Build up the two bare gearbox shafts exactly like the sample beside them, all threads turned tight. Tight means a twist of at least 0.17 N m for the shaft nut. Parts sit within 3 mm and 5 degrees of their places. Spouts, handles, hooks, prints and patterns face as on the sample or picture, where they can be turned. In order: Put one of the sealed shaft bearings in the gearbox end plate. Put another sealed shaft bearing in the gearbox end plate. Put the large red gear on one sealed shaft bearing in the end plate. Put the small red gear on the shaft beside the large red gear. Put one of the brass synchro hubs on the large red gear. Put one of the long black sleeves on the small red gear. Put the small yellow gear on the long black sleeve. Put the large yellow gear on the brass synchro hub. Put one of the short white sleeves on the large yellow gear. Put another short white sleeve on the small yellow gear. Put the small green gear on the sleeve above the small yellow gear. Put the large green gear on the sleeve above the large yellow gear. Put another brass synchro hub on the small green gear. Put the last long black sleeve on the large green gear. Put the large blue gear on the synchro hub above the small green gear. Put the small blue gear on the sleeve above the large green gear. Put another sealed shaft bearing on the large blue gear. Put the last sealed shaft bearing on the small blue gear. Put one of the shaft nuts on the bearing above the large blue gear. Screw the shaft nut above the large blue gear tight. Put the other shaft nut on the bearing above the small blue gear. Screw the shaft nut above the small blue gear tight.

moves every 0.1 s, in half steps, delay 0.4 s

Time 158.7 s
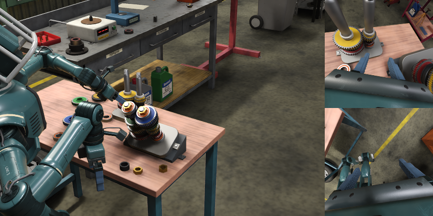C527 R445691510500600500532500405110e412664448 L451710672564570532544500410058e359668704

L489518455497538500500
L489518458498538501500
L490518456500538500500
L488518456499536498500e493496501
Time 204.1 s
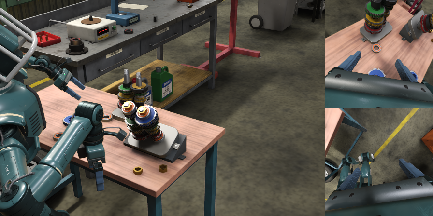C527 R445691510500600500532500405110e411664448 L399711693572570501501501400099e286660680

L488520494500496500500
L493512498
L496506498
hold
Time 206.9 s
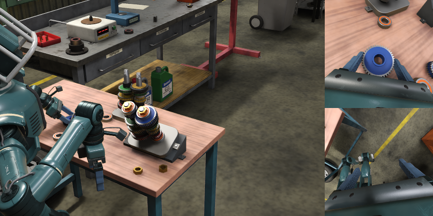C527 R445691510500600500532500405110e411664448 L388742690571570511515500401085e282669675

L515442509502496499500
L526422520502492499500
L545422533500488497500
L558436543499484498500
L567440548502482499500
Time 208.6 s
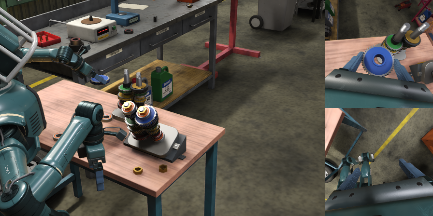C527 R445691510500600500532500405110e411664448 L425691702556571543561500420085e326665703

L567468484500466500500
L573492492500466500500
L576512498502466499500
L577522502502466499500
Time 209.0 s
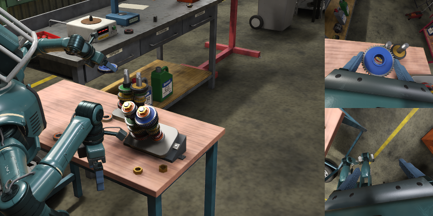C527 R445691510500600500532500405110e411664448 L436675696545570556578500437085e352655704

L572522503502466499500
L558520502502472499500
L542514502502482499500
L528506503502488499500
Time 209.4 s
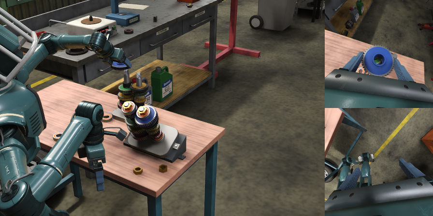C527 R445691510500600500532500405110e411664448 L452675695528570565592500460085e376651697

L517504502500492500500
L510502500
L504498499
L502496499503500500500
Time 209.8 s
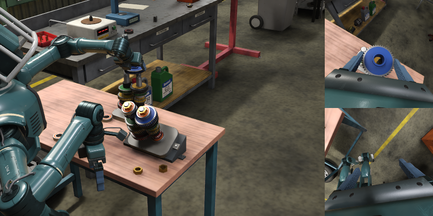C527 R445691510500600500532500405110e411664448 L464679695516570570597500478085e388652689

hold
hold
hold
hold
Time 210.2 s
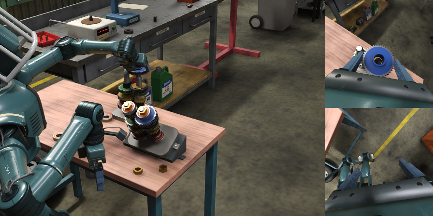C527 R445691510500600500532500405110e411664448 L466680696514570570598500480085e390652688

hold
L499494498
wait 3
L500504500
L501514502
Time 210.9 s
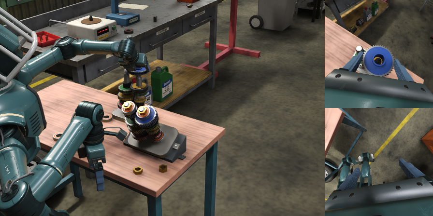C527 R445691510500600500532500405110e411664448 L466680696513570570598501480085e390652688

L500524503502500499500
L500528500
L499530498e501510502
L499532498e501510502
L497540500e500514503
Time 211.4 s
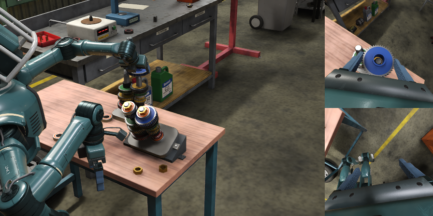C527 R445691510500600500532500405110e411664448 L466683696514570571598500481085e390654688

L497542500e500516503
L496532498
L496518498500498500500
L496508498
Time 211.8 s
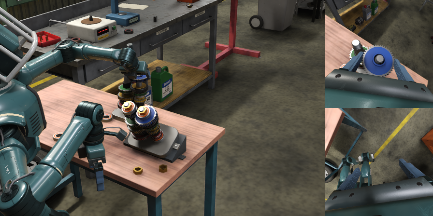C527 R445691510500600500532500405110e411663448 L466692696514569571598500480085e390657689

L497508500
hold
hold
L497506500498500504510
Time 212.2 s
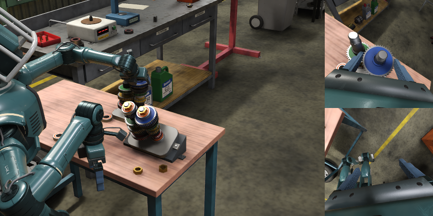C527 R445691510500600500532500405110e411663448 L466696696515569571598499481085e390659689

L497502500498500504509
L498498501
L499496498
L496496485
L493494469500502500500
L486490447500510500500
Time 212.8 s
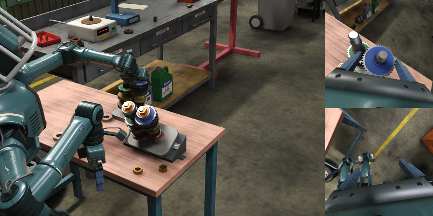C527 R445691510500600500532500405110e411663448 L466696696514570571598500481094e390659689

L479490432500518500500
L476500448500528500500
L477510472500534500500
L477518488498538501500
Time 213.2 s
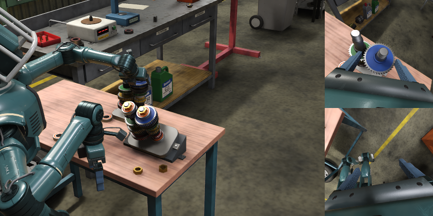C527 R445691510500600500532500405110e411663448 L465695692515569570598500479094e390658689

L478518489498538501500
L478518489499538498500
L478518489499538498476
L478516489500538500500
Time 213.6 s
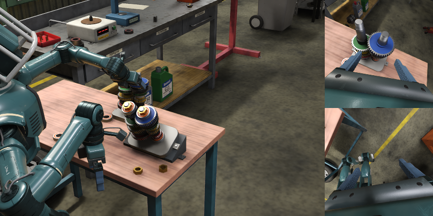C527 R445691510500600500532500405110e411663448 L460695682530569566591500458094e383659694

L478516489500538500500
L478518489500538500500e437504520
L478518489498538501500
L478516489498538501500
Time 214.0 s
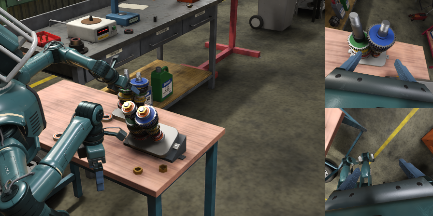C527 R445691510500600500532500405110e411663448 L455699680548569554575500434088e370661700

L478516489500538500500
L478516489499538498500
L478518489499538498500
L476516489500538500500
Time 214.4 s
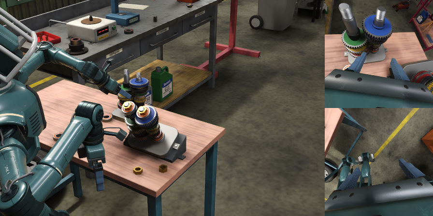C527 R445691510500600500532500405110e411663448 L451703678561570538553500415070e357663704

L476516489500538500500
L474516487499538498500
L473516486499538498500
L471516483500538500500
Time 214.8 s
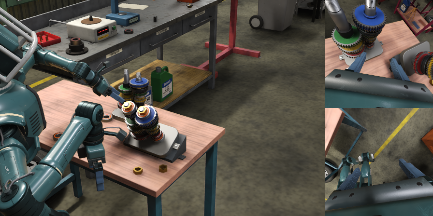C527 R445691510500600500532500405110e411663448 L446707675569569519527500404070e343665705

L468516480500536500500
L464516478500538500500
L461518477502538499500
L458518477502538499500
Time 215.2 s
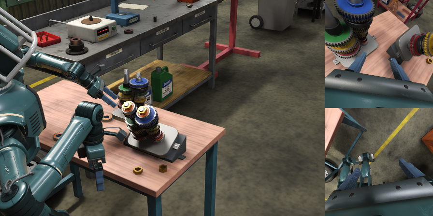C527 R445691510500600500532500405110e411663448 L440710672572569499498500400070e331666704

L457518473500538500500
L457516473500538500500
L456516474500538500500
L456518474500540500500
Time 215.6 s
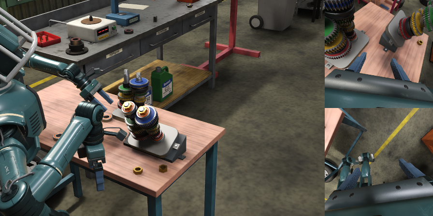C527 R445691510500600500532500405110e411663448 L433714668570569481474500403070e324667703

L457518473500540500500
L457518473502538499500
L455518472502538499500
L455518472500540500500
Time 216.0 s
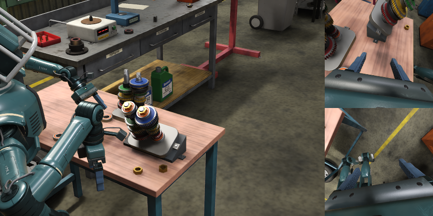C527 R445691510500600500532500405110e411663448 L422718662560569460445499416070e317667701

L456516474500540500500
L455516472500538500500
L455518472500538500500
L455518472500538500500
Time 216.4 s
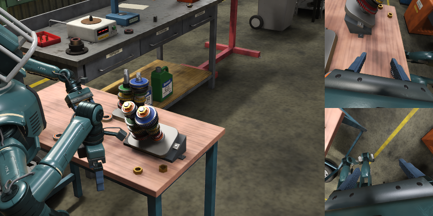C527 R445691510500600500532500405110e411663448 L413722656546569445423500436070e315667700

L457516476500536500500
L464514481500530500500
L472512484501524502500
L481508489501516502500
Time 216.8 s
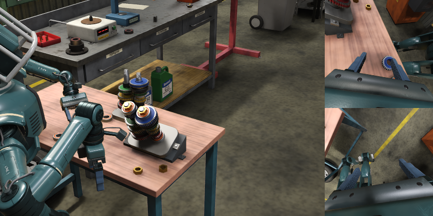C527 R445691510500600500532500405110e411663448 L403726650529569434408500461070e316667701

L489504493500510500500
L495502497500506500500
hold
L499500498
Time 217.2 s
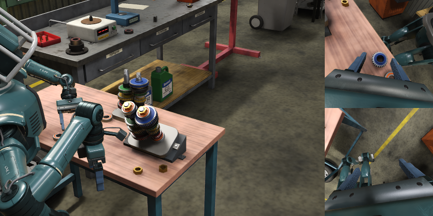C527 R445691510500600500532500405110e411663448 L396729646514569429402500481070e318667701

hold
L500500500
hold
hold
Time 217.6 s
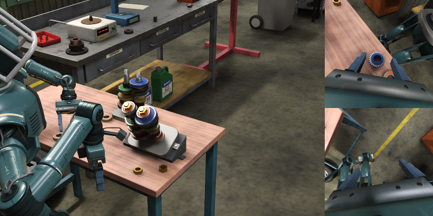C527 R445691510500600500532500405110e411663448 L395729645511569429401500484070e319668701

hold
hold
L501502502
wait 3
L501512492500502500500
L503528485
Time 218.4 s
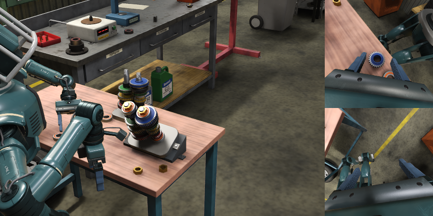C527 R445691510500600500532500405110e411663448 L395729645511569429401500484070e319668701

L503542482
L505548483
L502544490
L500532497
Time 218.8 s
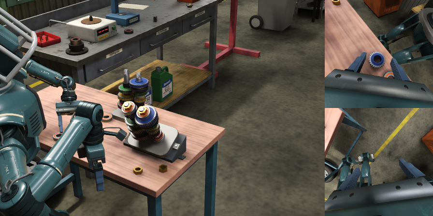C527 R445691510500600500532500405110e411663448 L395731644511569429401500485070e320668702

L500516500
hold
hold
L500500500500500500460
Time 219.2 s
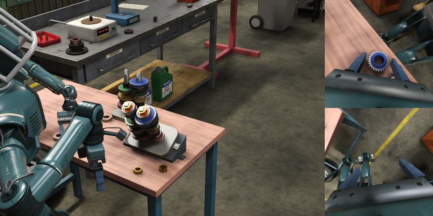C527 R445691510500600500532500405110e411663448 L396741641511569429401500485070e326670703

L500500500500500500460
L500500500500500500460
L500500500500500500460
L500500500500500500490
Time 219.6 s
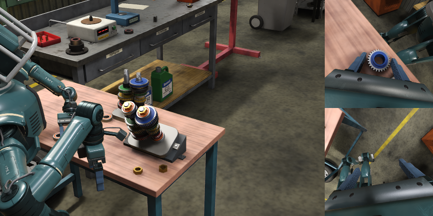C527 R445691510500600500532500405110e411663448 L396742641511569429401500485064e326670703

L500500500500500500490
L500500500500500500490
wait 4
L500486500
L501468502
L512442511500498500500
L522422524499496498500
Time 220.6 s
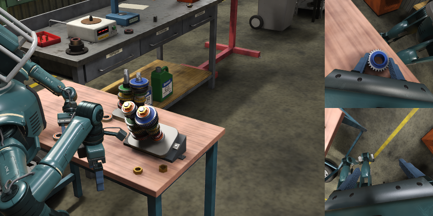C527 R445691510500600500532500405110e411663448 L396742641511569429401500485053e326670703

L537420539499494498500
L548428553500492500500
L555434561500490500500
L556436563500490500500
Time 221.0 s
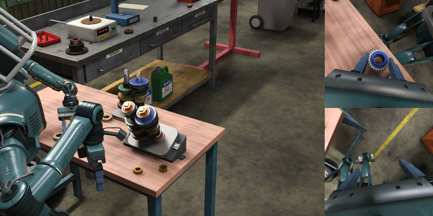C527 R445691510500600500532500405110e411663448 L398731644512570429401500483053e323668703

L556438560500490500500
L557438562500490500500
L556436563499490498500
L556436563500490500500
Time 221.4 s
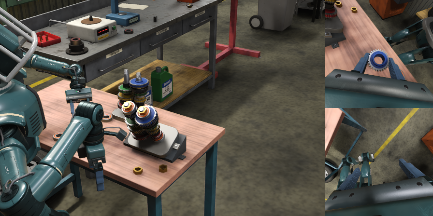C527 R445691510500600500532500405110e411663448 L409716656517570430403500477053e325667703

Re502500499 L556436563500490500500e545484505
L557438562500490500500
L555436561500490500500
L555438561502490499500
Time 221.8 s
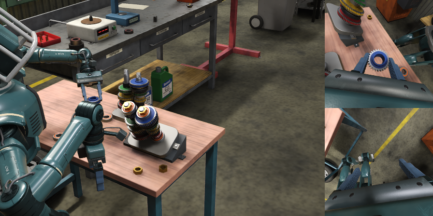C527 R445691510500600500532500405110e411663448 L421702670521569431405500470053e334666705

L556436563502490499500
L557438564500490500500
L558450566500488500500
L560466565502488499500
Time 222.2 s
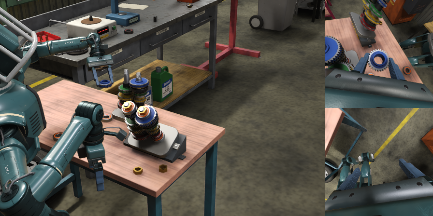C527 R445691510500600500532500405110e411663448 L433688683526569433407500463053e345662705

L550488555502490499500
L538508541502494499500
L525514528500496500500
L515512519500496500500
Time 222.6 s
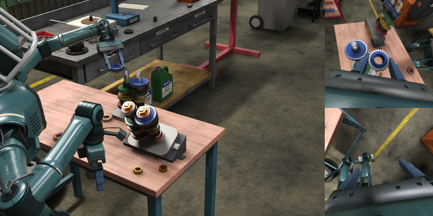C527 R445691510500600500532500405110e411663448 L445677697532569435410499456053e361658703

L508508509
L504504505
hold
hold
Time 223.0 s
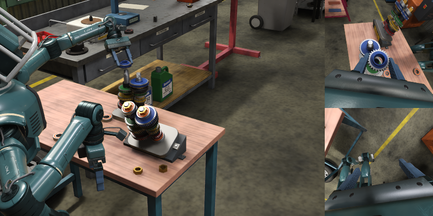C527 R445691510500600500532500405110e411663448 L451679704534569436412500452053e370657700

hold
L497506497
L497516493e484502505
L497524493
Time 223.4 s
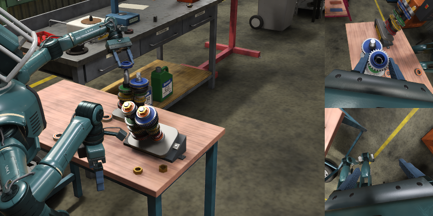C527 R445691510500600500532500405110e411663448 L452680704534569437412500452053e371657700

L497528497
L498534501
L500534500
L499540498
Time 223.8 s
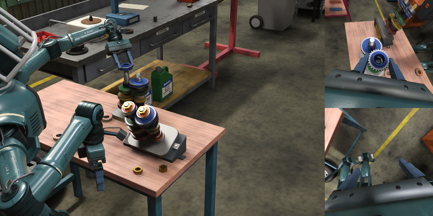C527 R445691510500600500532500405110e411663448 L452683703535569437412500452053e368658701

L498546501
L498538501
L497522500
L497508500
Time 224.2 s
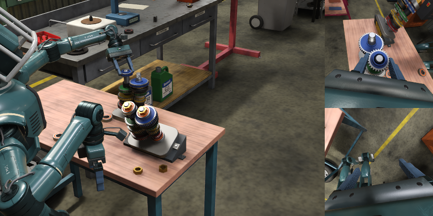C527 R445691510500600500532500405110e411663448 L452691703535569437412500452053e367662701

hold
hold
L497504500500500500510
L497502500500500500509
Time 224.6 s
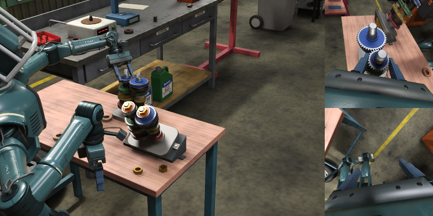C527 R445691510500600500532500405110e411663448 L452697703535569437412500452053e367664702

hold
L500498503
L494496512
L486492527
L471486550
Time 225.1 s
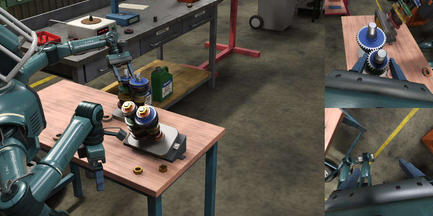C527 R445691510500600500532500405110e411663448 L451697703535569437412500452062e366664702

L455482562501502502500
L435494540501510502500
L422512502500516500500
L421528466500520500500
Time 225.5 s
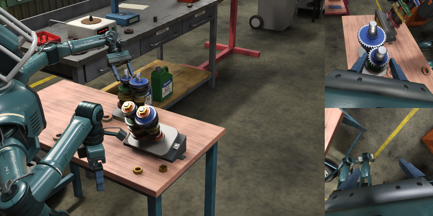C527 R445691510500600500532500405110e411663448 L450696706535569437412500452062e367664702

L428536443500522500506
L432540429500522500500
L432540429498522501500
L433540430498522501500
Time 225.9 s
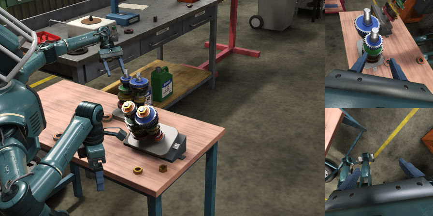C527 R445691510500600500532500405110e411663448 L437695714531569435410500457062e361664703

L433540430500522500500
L432540429500522500500
L433538430497522500500
L433538430497522500500
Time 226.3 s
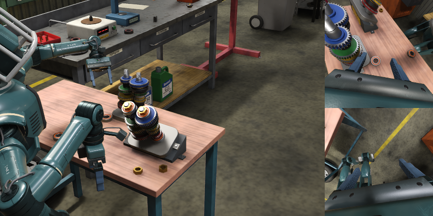C527 R445691510500600500532500405110e411663448 L420704698518570431403500474068e339667705

L432540432500522500500
L433540433500520500500
L433540433498520501500
L435538432498522501500
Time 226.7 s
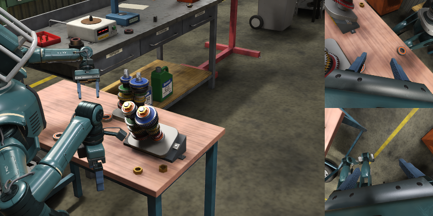C527 R445691510500600500532500405110e411663448 L405713683507569428400500490068e328667704

L437536435500520500500
L447528447500516500500e479500494
L461522462500512500500e486504496
L476514476500508500500e492504496
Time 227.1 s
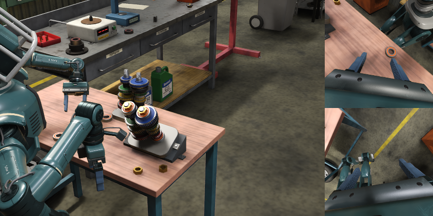C527 R445691510500600500532500405110e411663448 L391722669496569428400500506068e319666702

L485508484500506500500
L491504492
L496504495
L499502498
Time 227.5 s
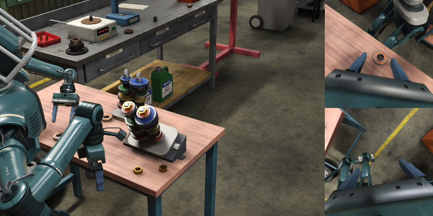C527 R445691510500600500532500405110e412664448 L381728659488569429401500517068e316666700

hold
hold
L498512494
L497528487
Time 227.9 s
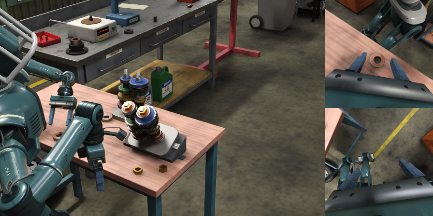C527 R445691510500600500532500405110e412664448 L379729657486569429402500519068e315666700

L496544483
L496550485
L498544491
L500532497
